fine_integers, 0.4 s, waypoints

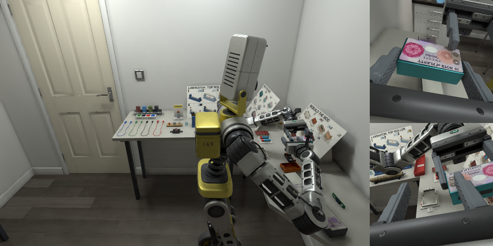R 362 76 269, 1 99 -12, 100 -1 1, 66. L 431 115 251, 3 -96 -28, -100 0 -9, 89. Base. Camera -112 -899 868, -6 89 -45, 100 4 -4
36191,7639,26925,-13044,-13030,-11678,6645,43101,11519,25098,13790,-14804,11407,8945,0,0,0

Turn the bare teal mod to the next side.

40148,3997,26444,-11729,-11965,-12550,9845,43021,11289,26873,12312,-13360,12421,7946,0,1,3
